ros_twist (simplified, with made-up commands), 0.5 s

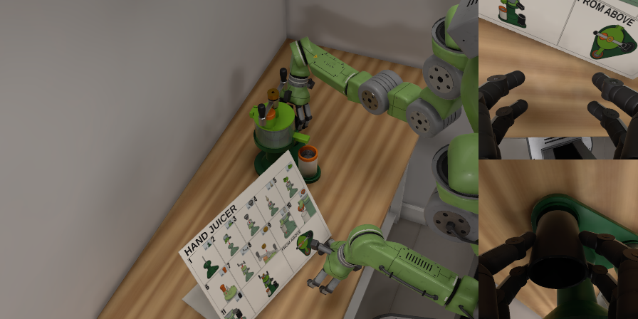R 511 -453 80, 15 28 -95, -87 49 1, 43, tips 19 -30 146, 18 29 146, -18 28 146, -18 -28 146. L 349 74 88, 42 -25 -87, -22 -96 17, 72, tips 19 44 146, 18 -44 147, -18 -44 147, -18 43 147. Base. Camera 269 1029 1572, 18 -65 -74, -98 -19 -8

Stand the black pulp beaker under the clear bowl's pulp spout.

right_twist: {linear: {x: 0.002, y: 0.001, z: -0.017}, angular: {x: -0.02, y: -0.01, z: 0.02}}
right_gripper: {position: 0.028}
right_thumb: {thumb_x: 0.000, thumb_y: 0.000, thumb_z: 0.000}
right_index: {index_x: 0.000, index_y: 0.000, index_z: 0.000}
right_middle: {middle_x: 0.000, middle_y: 0.000, middle_z: 0.000}
right_ring: {ring_x: 0.000, ring_y: 0.000, ring_z: 0.000}
left_twist: {linear: {x: 0.000, y: 0.000, z: 0.000}, angular: {x: 0.00, y: 0.00, z: 0.00}}
left_gripper: {position: 0.072}
left_thumb: {thumb_x: 0.000, thumb_y: 0.000, thumb_z: 0.000}
left_index: {index_x: 0.000, index_y: 0.000, index_z: 0.000}
left_middle: {middle_x: 0.000, middle_y: 0.000, middle_z: 0.000}
left_ring: {ring_x: 0.000, ring_y: 0.000, ring_z: 0.000}
cmd_vel: {linear: {x: 0.000, y: 0.000}, angular: {z: 0.000}}
